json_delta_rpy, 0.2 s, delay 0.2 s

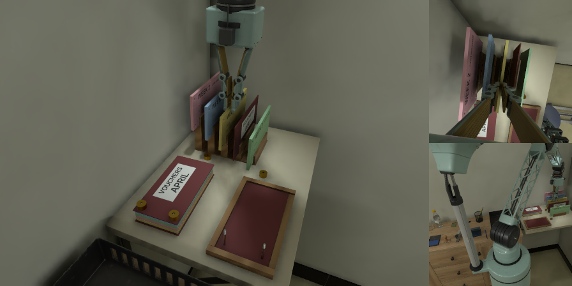R 659 -605 164, 0 0 -100, -100 -1 0, 7. Camera 423 61 510, 33 -76 -57, -92 -40 1

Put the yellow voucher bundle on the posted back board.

{"arm": {"position": {"x": 0.3, "y": 10.8, "z": 13.1}, "grip": 0.00}}
